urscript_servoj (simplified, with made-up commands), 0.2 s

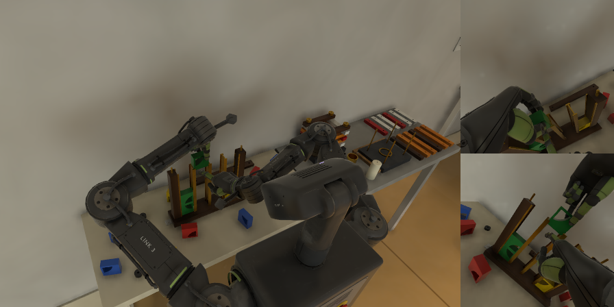R joints 101 22 -99 128 43 -89 102, 431 4 921, 26 4 -96, 95 14 26, 0, tips 28 84 87, 27 143 96, 6 40 64, -10 38 59, -21 38 54. L joints 111 26 -87 98 77 -79 79, 519 12 1049, 0 -22 -98, -100 -1 0, 18, tips 15 -30 124, 24 -63 125, 6 -63 125, -10 -42 56, -22 -42 51. Torso joints 318. Base. Camera -190 346 1736, 64 -40 -66, -49 -87 5
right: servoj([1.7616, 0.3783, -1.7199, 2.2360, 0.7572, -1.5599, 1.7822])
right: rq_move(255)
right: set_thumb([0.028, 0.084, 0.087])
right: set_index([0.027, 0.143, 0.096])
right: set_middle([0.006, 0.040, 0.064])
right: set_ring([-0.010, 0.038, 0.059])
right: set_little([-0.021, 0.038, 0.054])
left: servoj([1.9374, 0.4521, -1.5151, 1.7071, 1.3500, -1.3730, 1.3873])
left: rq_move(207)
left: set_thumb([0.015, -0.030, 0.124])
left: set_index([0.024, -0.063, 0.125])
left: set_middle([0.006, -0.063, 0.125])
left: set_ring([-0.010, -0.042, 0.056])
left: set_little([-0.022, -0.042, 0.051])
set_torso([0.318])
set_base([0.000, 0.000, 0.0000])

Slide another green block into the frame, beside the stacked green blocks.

right: servoj([1.7631, 0.3737, -1.7170, 2.2348, 0.7608, -1.5633, 1.7834])
right: set_thumb([0.028, 0.083, 0.088])
left: rq_move(246)
left: set_thumb([0.018, -0.056, 0.114])
left: set_index([0.022, -0.049, 0.121])
left: set_middle([0.006, -0.052, 0.120])
left: set_ring([-0.010, -0.042, 0.057])
set_base([0.000, 0.000, -0.0002])
